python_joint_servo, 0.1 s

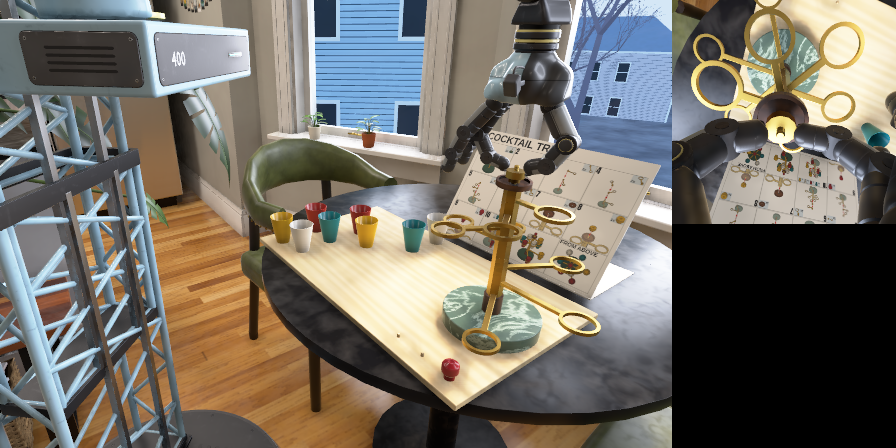R joints -64 87 -84 116 -89 -84 -19, 653 132 309, 0 0 -100, -85 53 0, 21, tips 0 -26 159, 30 99 174, 0 19 161, -30 100 174. Torso joints 734. Base. Camera 452 -563 513, -11 91 -41, 99 12 -1
arm.servo_j([-1.123, 1.519, -1.467, 2.021, -1.549, -1.465, -0.334])
arm.gripper.move(0.021)
arm.move_thumb(0.000, -0.026, 0.159)
arm.move_index(0.030, 0.099, 0.174)
arm.move_middle(0.000, 0.019, 0.161)
arm.move_ring(-0.030, 0.100, 0.174)
torso.move(0.734)
base.move(0.000, 0.000, 0.000)

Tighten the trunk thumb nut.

arm.servo_j([-1.118, 1.508, -1.463, 2.015, -1.559, -1.456, 0.026])
arm.gripper.move(0.006)
arm.move_thumb(0.000, -0.011, 0.151)
arm.move_index(0.030, 0.096, 0.176)
arm.move_middle(0.000, -0.007, 0.145)
arm.move_ring(-0.030, 0.097, 0.176)
torso.move(0.731)
